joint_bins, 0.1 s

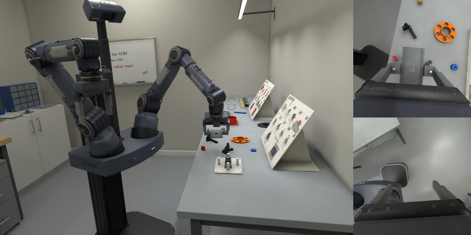R joints -4 -18 -8 105 -23 91 -4, 270 -343 328, 0 0 -100, 0 -100 0, 110. L joints -17 42 -11 91 -35 71 143, 467 234 113, -19 39 -90, 91 43 0, 103. Torso joints 498. Base. Camera 949 -885 511, -53 81 -25, 85 53 -6

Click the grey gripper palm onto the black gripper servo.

128 128 128 128 128 128 128 255 124 141 130 107 131 138 125 216 128 128 128 128
